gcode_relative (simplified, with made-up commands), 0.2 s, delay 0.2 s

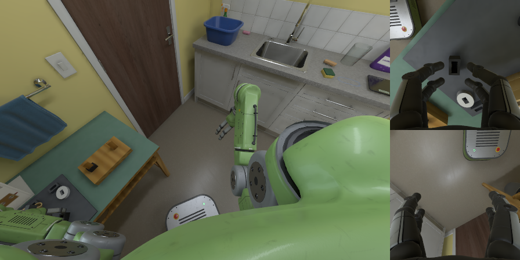R 381 -341 219, 0 0 -100, 0 100 0, 126, tips 18 -74 147, 18 74 147, -18 74 147, -18 -74 147. L 318 592 74, 0 0 -100, 10 100 0, 42, tips 18 29 147, 18 -29 146, -18 -29 147, -18 29 146. Base. Camera 97 -24 808, 51 -20 -84, -36 -93 0

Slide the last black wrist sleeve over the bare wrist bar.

T2 G91 G1 X-0.7 Y-0.8 Z-5.1
